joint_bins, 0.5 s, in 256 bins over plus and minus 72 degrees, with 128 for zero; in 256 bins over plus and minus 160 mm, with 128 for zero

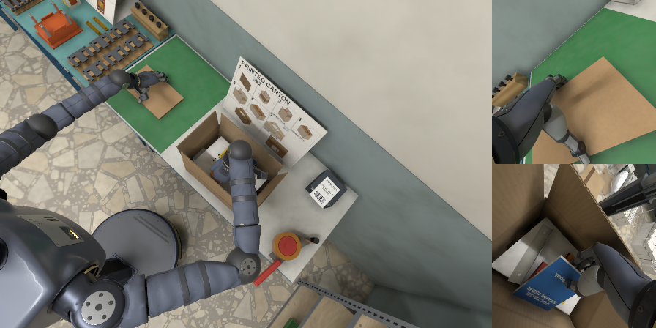R joints 75 44 -76 86 92 -94 -139, 561 -239 1016, 46 12 -88, -89 8 -46, 16, tips 15 30 125, 22 62 126, 4 61 125, -13 60 123, -28 57 110. L joints 42 23 -33 58 34 -53 8, 695 260 854, -1 -1 -100, -99 12 1, 96, tips 12 36 106, 21 -126 110, 4 -126 111, -13 -126 109, -29 -118 91. Torso joints 786. Base. Camera 314 -335 1969, 30 6 -95, 56 -82 13

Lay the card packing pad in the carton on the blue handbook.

127 119 123 106 139 119 118 144 128 120 128 127 137 127 128 139 128 129 140 127 128 141 128 108 127 127 167 100 108 166 255 130 128 128 128 128 128 128 128 128 128 128 128 128 128 128 127 128 128 128
